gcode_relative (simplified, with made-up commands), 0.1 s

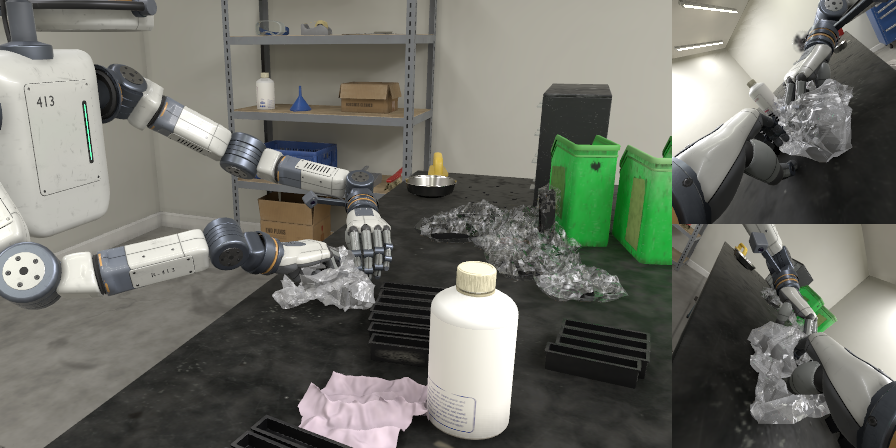R 508 119 17, 29 35 -89, 37 82 44, 9, tips 20 58 116, 21 83 126, 4 81 124, -10 40 66, -21 39 60. L 550 192 26, 22 -46 -86, -37 78 -51, 31, tips 15 -24 124, 21 -71 125, 4 -71 125, -12 -71 121, -28 -73 109. Camera 890 -741 425, -37 88 -29, 92 38 -1

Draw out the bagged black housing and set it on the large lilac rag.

T1 G91 G1 X0.0 Y0.0 Z0.0 A0.0 B0.0 C0.0 S9.3
T2 G91 G1 X0.6 Y-0.8 Z-0.7 A0.0 B0.0 C0.0 S22.4
T2 M100 (thumb) 0.0 -1.5 0.0
T2 M100 (index) 0.0 1.5 0.0
T2 M100 (middle) 0.0 1.7 0.0
T2 M100 (ring) 0.0 1.5 0.0
T2 M100 (little) 0.0 1.5 0.0
